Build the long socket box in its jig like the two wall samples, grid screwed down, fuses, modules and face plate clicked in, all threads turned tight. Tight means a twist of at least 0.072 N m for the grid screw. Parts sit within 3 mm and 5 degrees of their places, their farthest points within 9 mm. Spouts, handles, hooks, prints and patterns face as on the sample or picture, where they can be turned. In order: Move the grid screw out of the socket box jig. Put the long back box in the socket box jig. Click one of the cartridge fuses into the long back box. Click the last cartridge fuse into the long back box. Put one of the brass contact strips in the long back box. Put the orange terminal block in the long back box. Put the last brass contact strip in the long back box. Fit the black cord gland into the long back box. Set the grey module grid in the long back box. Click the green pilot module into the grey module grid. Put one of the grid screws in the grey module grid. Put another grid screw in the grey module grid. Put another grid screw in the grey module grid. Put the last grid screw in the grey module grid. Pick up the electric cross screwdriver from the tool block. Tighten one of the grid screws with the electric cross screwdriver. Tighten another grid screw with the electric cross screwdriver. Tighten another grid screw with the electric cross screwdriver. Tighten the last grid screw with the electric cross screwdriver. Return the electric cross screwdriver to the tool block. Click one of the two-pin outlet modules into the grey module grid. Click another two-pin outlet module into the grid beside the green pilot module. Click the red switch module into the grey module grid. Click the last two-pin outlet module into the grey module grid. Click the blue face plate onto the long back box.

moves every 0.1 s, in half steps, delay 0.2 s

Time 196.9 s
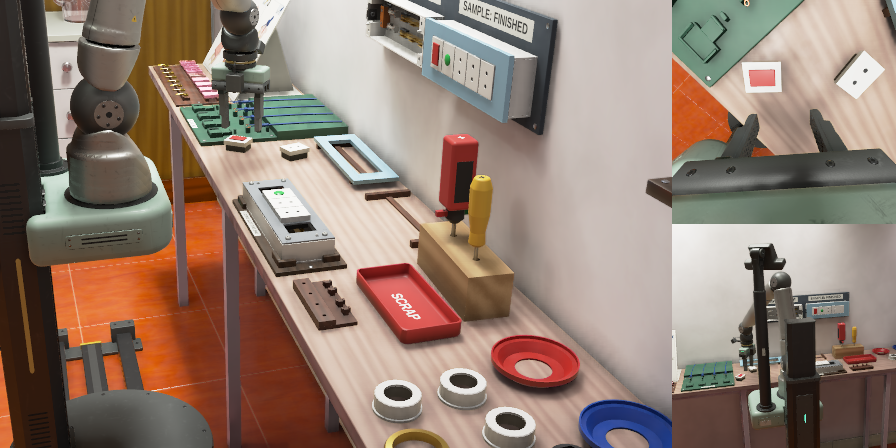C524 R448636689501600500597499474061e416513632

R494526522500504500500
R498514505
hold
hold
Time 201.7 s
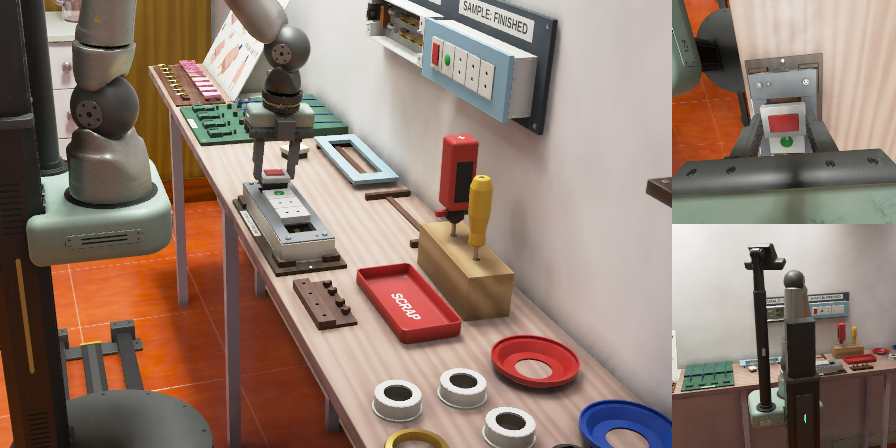C524 R471633610490599506594507532049e413511615

R498508501
R500506500
R504504498498500496500
R504504498494500492500
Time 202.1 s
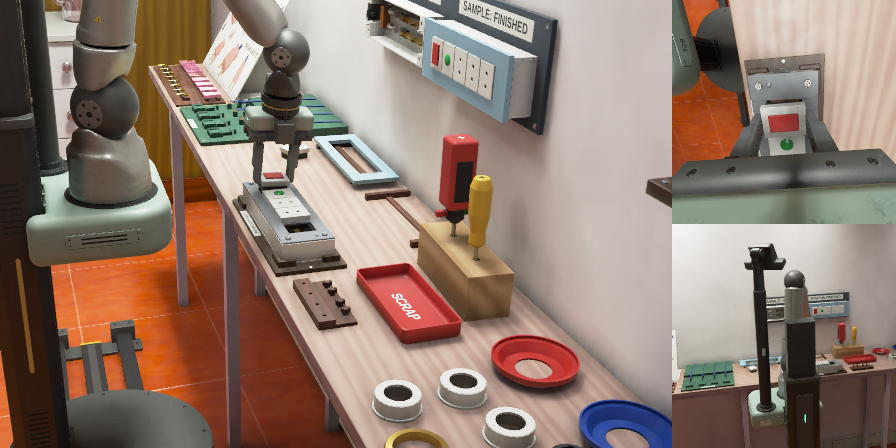C524 R471635610490599506594507533049e414512615

R501504502490500487500
R499506503492500486500
R499508503496500491500
R500510500
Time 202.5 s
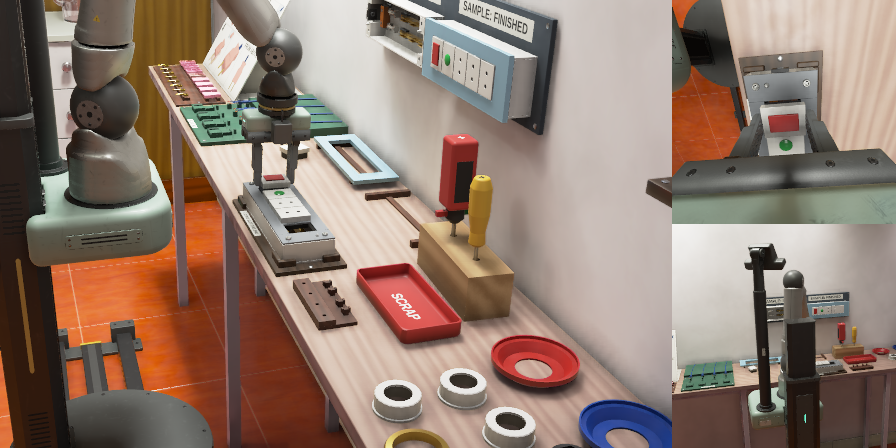C524 R471636610498600501594502533049e412511616

R500512500
R500510500
hold
hold
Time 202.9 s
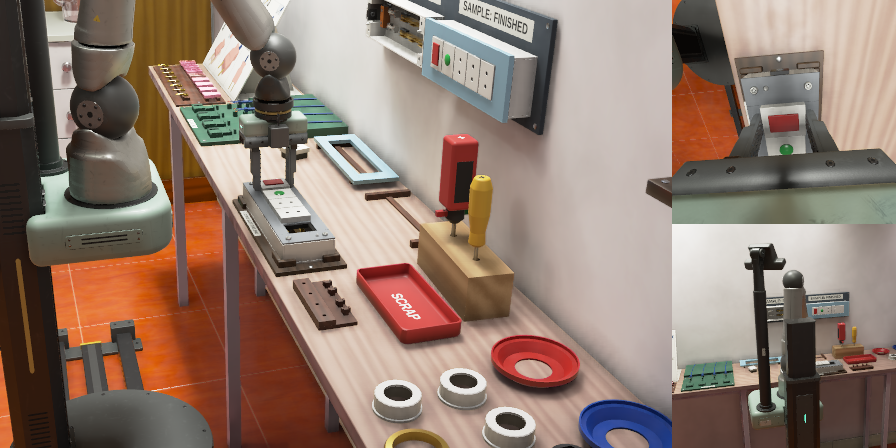C524 R471638610500600500595500533049e411511616

R500508500
R500516500
R500522500
R500526500
R500526500
